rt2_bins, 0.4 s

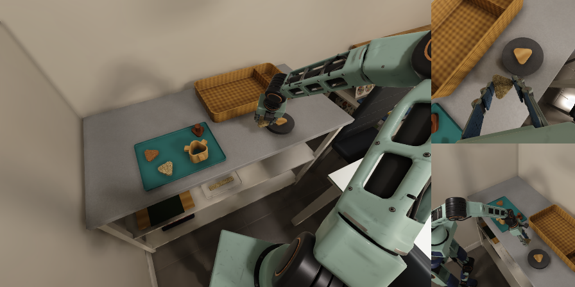R 608 84 102, 43 0 -90, 0 -100 0, 50. Camera -8 154 695, 58 15 -80, 24 -97 0

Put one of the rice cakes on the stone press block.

0 147 77 129 128 128 127 164
